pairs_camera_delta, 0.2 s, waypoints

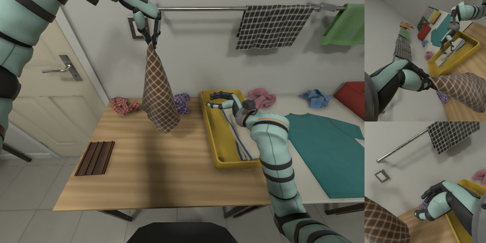R 103 -75 468, -88 -12 46, 41 -68 61, 31, tips 13 17 105, 18 61 106, 3 61 105. L -86 -218 370, -6 51 86, -96 22 -19, 0, tips 14 -40 103, 19 -44 106, 4 -35 104. Base. Head 0 40. Camera 558, 0 -67 -74

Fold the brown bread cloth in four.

R: position x=+0 y=+0 z=+0 grip=-1 thumb thumb_x=+0 thumb_y=+0 thumb_z=+0 index index_x=+0 index_y=+0 index_z=+0 middle middle_x=+0 middle_y=+0 middle_z=+0 | L: position x=+2 y=+2 z=-2 rotation rx=-0.6 ry=+5.3 rz=+5.9 grip=+1 thumb thumb_x=+3 thumb_y=-28 thumb_z=-18 index index_x=-4 index_y=+26 index_z=-15 middle middle_x=+1 middle_y=+8 middle_z=-6 | base forward=+0 left=+0 turn_left=+0.0
